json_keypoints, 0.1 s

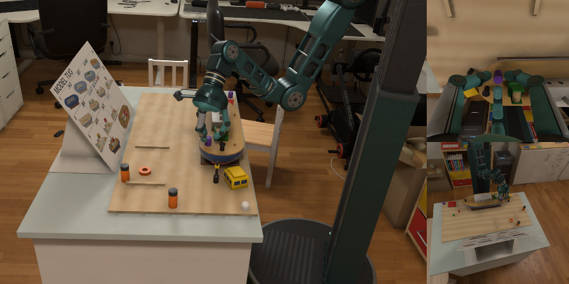R 384 267 116, 0 1 -100, -22 -97 -1, 27, tips 0 -22 152, 19 11 152, -19 11 152. Base. Camera 105 1292 716, 21 -84 -51, -96 -28 6
{"arm": {"points": [384.3, 266.0, 235.8, 389.7, 289.8, 116.0, 379.2, 243.7, 115.7], "thumb": [0.0, -22.2, 152.0], "index": [18.8, 10.8, 152.0], "middle": [-19.1, 11.0, 152.2]}, "base": [0.0, 0.0, 0.000]}

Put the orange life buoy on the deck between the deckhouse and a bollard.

{"arm": {"points": [397.6, 273.6, 253.8, 403.0, 297.4, 133.9, 392.3, 251.0, 133.6], "thumb": [0.0, -22.5, 152.0], "index": [18.3, 10.9, 152.1], "middle": [-19.3, 10.4, 152.0]}}
